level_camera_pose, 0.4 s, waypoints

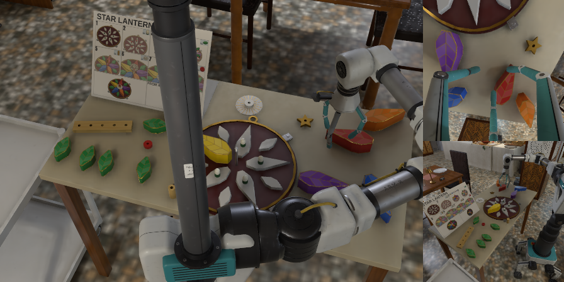R 332 1211 984, 0 100 1, 55 -1 83, 73, tips 0 -43 200, 37 21 199, -37 22 199. Base. Camera 1304, -3 78 63, 100 4 0
R583803496500600501555499583073t500500500i500500500m500500500 B500500500

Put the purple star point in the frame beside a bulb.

R565808466500600500526500597074
